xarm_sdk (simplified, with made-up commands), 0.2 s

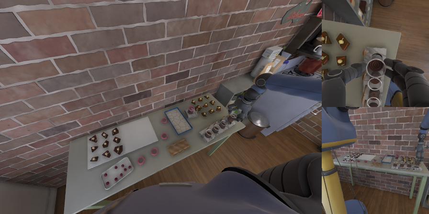R 561 -725 128, 6 -4 -100, -94 -33 -5, 44, tips 0 -33 176, 15 31 178, -15 34 178. Base. Camera 130 -27 882, 64 -12 -76, -19 -98 -1
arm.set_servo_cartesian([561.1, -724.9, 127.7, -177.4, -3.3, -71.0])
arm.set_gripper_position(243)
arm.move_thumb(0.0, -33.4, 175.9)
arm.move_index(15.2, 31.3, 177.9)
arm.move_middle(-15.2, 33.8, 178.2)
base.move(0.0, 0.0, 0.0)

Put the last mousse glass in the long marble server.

arm.set_servo_cartesian([562.3, -724.3, 111.5, -177.2, -3.5, -71.0])
arm.set_gripper_position(162)
arm.move_thumb(0.0, -22.7, 173.1)
arm.move_index(15.2, 24.2, 175.5)
arm.move_middle(-15.2, 23.2, 175.5)
